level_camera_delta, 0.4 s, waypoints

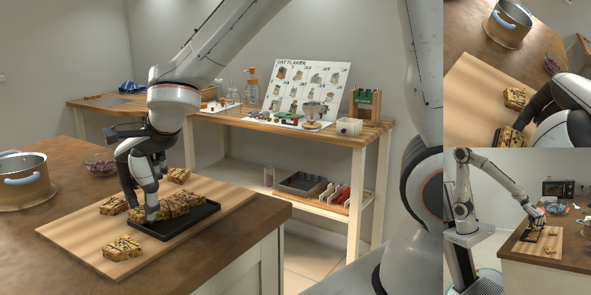R -182 380 749, 0 100 0, -62 0 79, 27, tips 22 33 176, 22 99 178, 9 63 90, -14 60 79, -31 59 72. Base. Camera 430, -2 32 95, 100 5 0

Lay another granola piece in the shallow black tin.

R500504500500500500504t500498500i500503500m500500500r500499500l501499501 B500500500
